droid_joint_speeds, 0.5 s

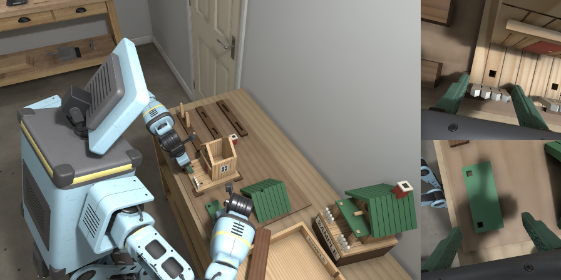R joints 81 92 -66 125 -80 67 -44, 365 -376 935, 10 33 -94, 96 -28 1, 90. L joints 112 7 -102 106 -113 77 87, 429 -54 892, 29 -9 -95, -29 -96 0, 64. Torso joints 434. Base. Camera -25 -730 1923, 45 52 -73, 75 -66 0

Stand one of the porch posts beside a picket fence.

[0.00, 0.00, 0.00, 0.00, 0.00, 0.00, 0.00, 0.18, 0.20, 0.13, 0.16, 0.19, 0.22, 0.12, -0.01, 0.42, 0.000, 0.000, 0.000, 0.000]
